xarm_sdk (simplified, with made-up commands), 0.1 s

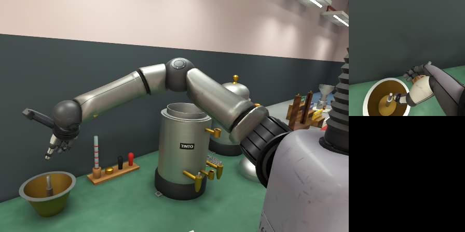R 619 -354 201, 49 3 -87, -5 -100 -6, 42, tips 13 12 104, 20 67 105, 5 67 105, -9 34 56. Base. Camera 298 258 525, -5 -96 -29, -100 3 7
arm.set_servo_cartesian([619.5, -353.6, 201.0, -176.2, -28.9, -4.7])
arm.set_gripper_position(441)
arm.move_thumb(12.8, 12.2, 104.4)
arm.move_index(19.8, 66.6, 105.4)
arm.move_middle(5.2, 66.6, 105.3)
arm.move_ring(-8.6, 33.6, 55.7)
base.move(0.0, 0.0, 0.0)

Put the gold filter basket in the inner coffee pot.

arm.set_servo_cartesian([632.4, -350.6, 159.1, -179.4, -35.8, -2.7])
arm.set_gripper_position(440)
arm.move_index(19.6, 66.1, 105.1)
arm.move_middle(5.2, 67.1, 105.4)
arm.move_ring(-8.6, 33.6, 55.8)
base.move(-0.2, -0.1, 0.0)
